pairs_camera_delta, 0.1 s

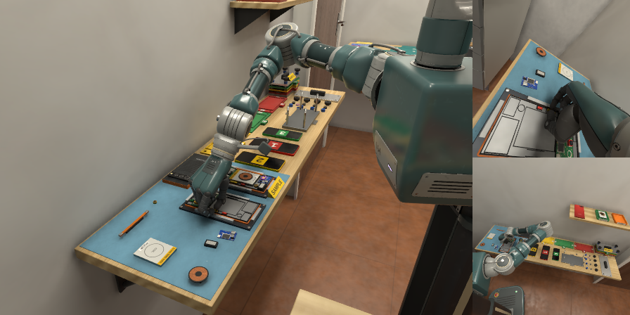R -56 134 830, 0 88 48, -61 38 -69, 0, tips 18 38 106, 19 56 107, 7 45 63, -10 43 56, -22 42 51. Base. Camera 1325, 0 -88 -48

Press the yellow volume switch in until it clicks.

position x=+0 y=+0 z=+1 rotation rx=+0.4 ry=-2.0 rz=-1.1 thumb thumb_x=+1 thumb_y=+3 thumb_z=-2 index index_x=+1 index_y=-7 index_z=-3 middle middle_x=+0 middle_y=+0 middle_z=+0 ring ring_x=+0 ring_y=+0 ring_z=+0 little little_x=+0 little_y=+0 little_z=+0 | base forward=+0 left=+0 turn_left=+0.0
